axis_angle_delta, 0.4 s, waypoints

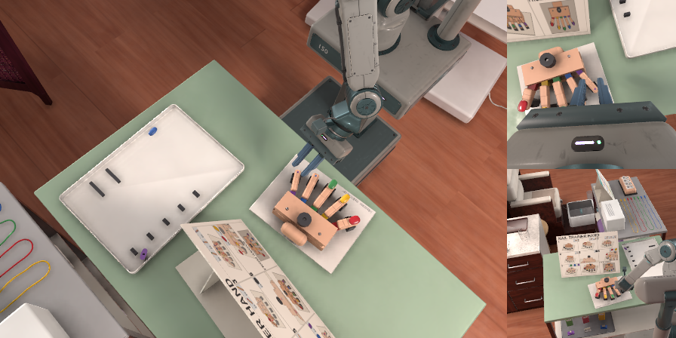R 499 147 945, 59 -7 -80, -11 -99 0, 21. Base. Camera 929 329 1904, -33 -24 -91, -71 70 7

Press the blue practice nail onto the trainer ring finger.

position: 6.0 -11.4 -0.3; rotation: -0.04 -0.12 -0.99 28.5
base: 0.0 0.0 0.0
